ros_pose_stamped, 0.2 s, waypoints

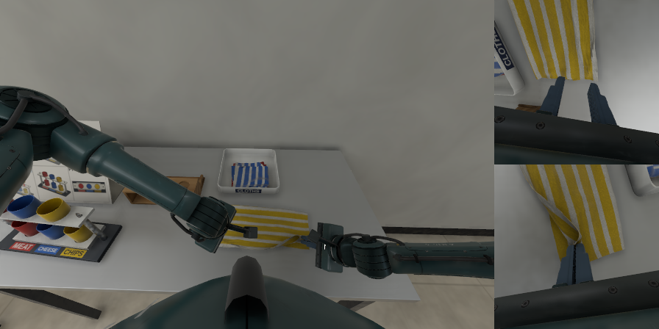R 370 -180 25, 53 35 -77, 85 -16 50, 2. L 372 70 80, 35 -2 -94, -84 44 -32, 36. Base. Head 0 43. Camera 112 0 583, 73 0 -68, 0 -100 0
right_pose: {position: {x: 0.3701, y: -0.1799, z: 0.0250}, orientation: {x: 0.687, y: 0.644, z: 0.333, w: 0.054}}
right_gripper: {position: 0.0016}
left_pose: {position: {x: 0.3723, y: 0.0704, z: 0.0797}, orientation: {x: -0.518, y: 0.837, z: -0.101, w: 0.147}}
left_gripper: {position: 0.0357}
base: {forward: 0.0000, left: 0.0000, turn_left: 0.000}
head: {pan: -0.001, tilt: 0.750}

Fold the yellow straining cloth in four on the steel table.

right_pose: {position: {x: 0.3701, y: -0.1800, z: 0.0250}, orientation: {x: 0.684, y: 0.647, z: 0.333, w: 0.053}}
right_gripper: {position: 0.0146}
left_pose: {position: {x: 0.3723, y: 0.0704, z: 0.0796}, orientation: {x: -0.518, y: 0.837, z: -0.102, w: 0.147}}
base: {forward: 0.0000, left: -0.0001, turn_left: 0.000}
